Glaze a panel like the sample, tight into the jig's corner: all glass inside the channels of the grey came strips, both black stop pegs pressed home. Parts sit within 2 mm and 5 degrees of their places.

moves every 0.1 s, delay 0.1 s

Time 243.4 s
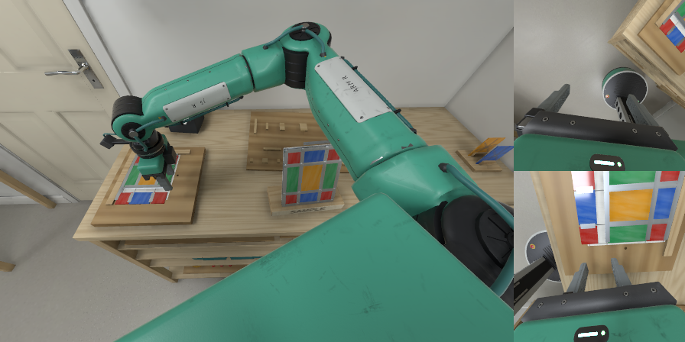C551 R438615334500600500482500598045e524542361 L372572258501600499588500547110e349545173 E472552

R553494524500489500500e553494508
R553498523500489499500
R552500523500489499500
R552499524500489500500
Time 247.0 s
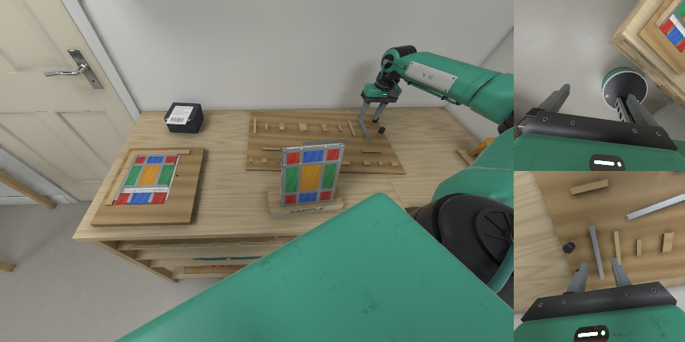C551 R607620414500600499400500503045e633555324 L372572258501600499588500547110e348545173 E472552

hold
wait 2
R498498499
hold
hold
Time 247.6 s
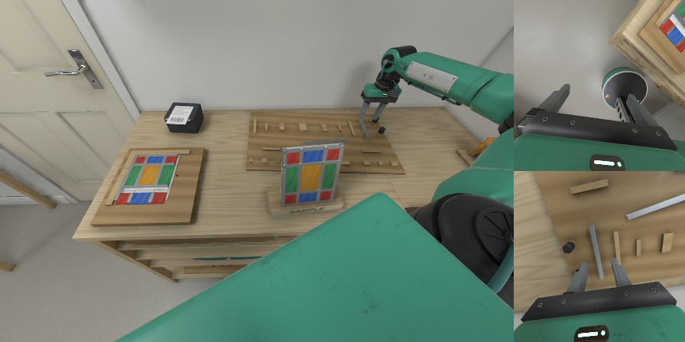C551 R607620414500600500400500503045e633555324 L372572258501600499588500547110e348545173 E472552

hold
R501508498500500500475
R503517497
R504521497
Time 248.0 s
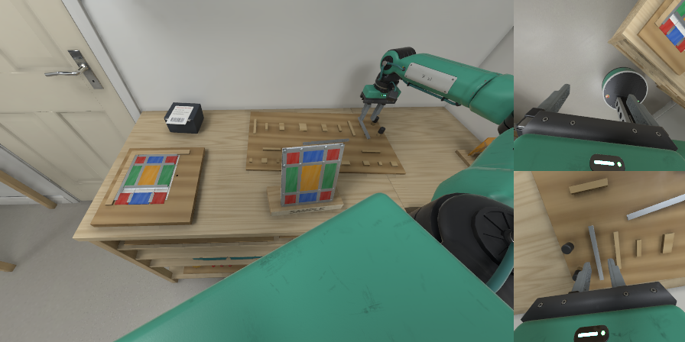C551 R607623414500600500400500503022e633555324 L372572258501600499588500547110e348545173 E472552

R503519498
R501515499
R500511499
hold
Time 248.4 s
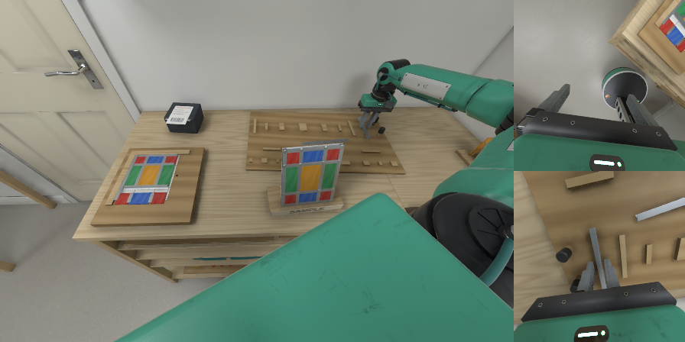C551 R608630413500600500400500503020e632556325 L371572258501600499588500547110e348545173 E472552

R500501499
hold
hold
R500499499500500500480
hold
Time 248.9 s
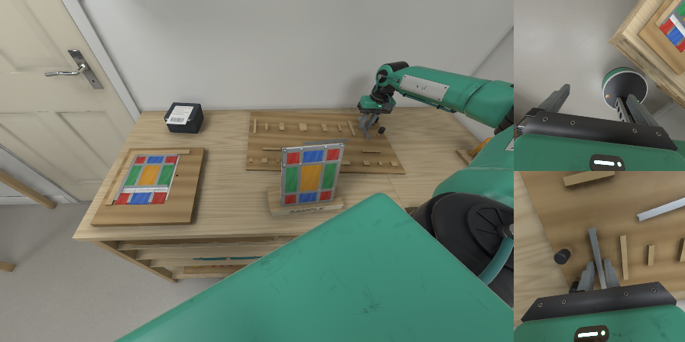C551 R608631413500600500400500503020e632556325 L372572258501600499588500547110e348545173 E472552

hold
hold
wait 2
R499487498
R498475498500501500500
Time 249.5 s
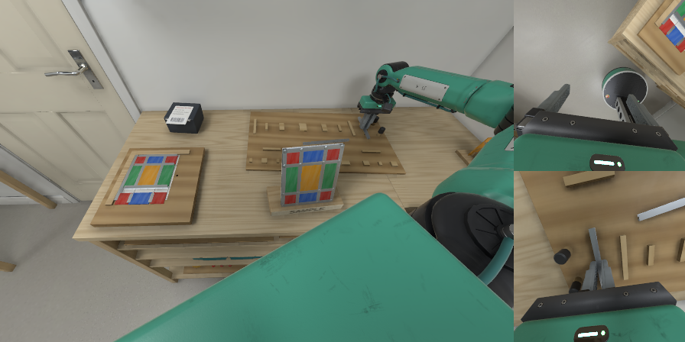C551 R608631413500600500400500503009e632556325 L371572258501600499588500547110e348545173 E472552

R492465495500503500500
R484462491500506500500
R473466487500508500500
R464475482500510500500
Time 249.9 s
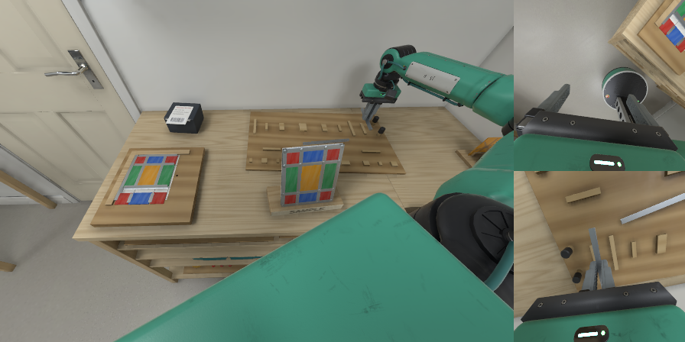C551 R602616410500600500401500510009e634555322 L372572258501600499588500547110e348545173 E472552

R456487478500510500500
R452495476500510500500
R449499475499510500500
R448499475499510501500
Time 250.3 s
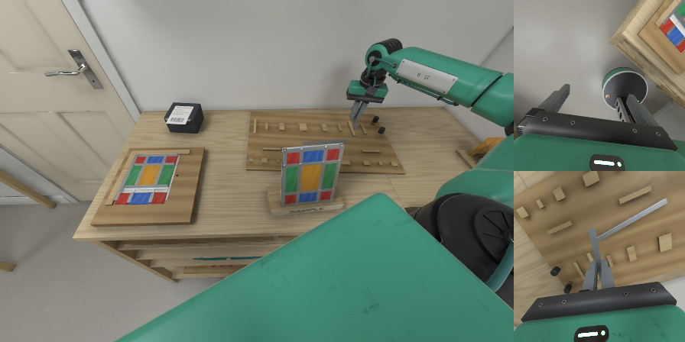C551 R585613402501600500403501523009e634555322 L371572258501600499588500547110e348545173 E472552

R448499475500510501500
R449499474500510501500e491496513 Le500500500
R449500474500509501500e488495515
R448499475500509501500e485496519
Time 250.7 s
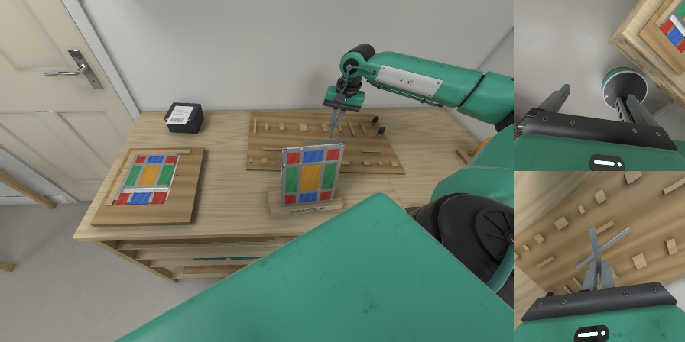C551 R564613392500600500407500537009e632554326 L372572258501600499588500547110e348546173 E472552

R449499475500510500500e482496521
R449499475500510501500e479496523
R449499475500510501500e477496524
R449499474499510501500e473496526
